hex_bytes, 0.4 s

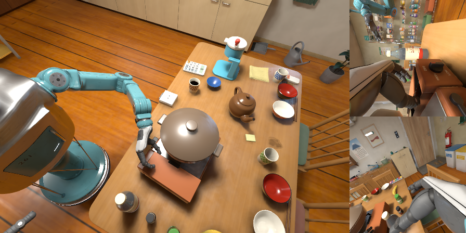R -281 462 -49, 69 47 56, 54 18 -82, 96, tips 15 -12 123, 21 106 124, 4 106 125. L -52 668 207, 58 67 -47, 41 26 87, 54, tips 15 -12 125, 21 -81 126, 4 -81 126. Camera 780, 4 85 53, 100 -5 0

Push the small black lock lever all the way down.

80080080180080080000080080080080080080080080080082F88A83280080080070D800800800800800800800800800
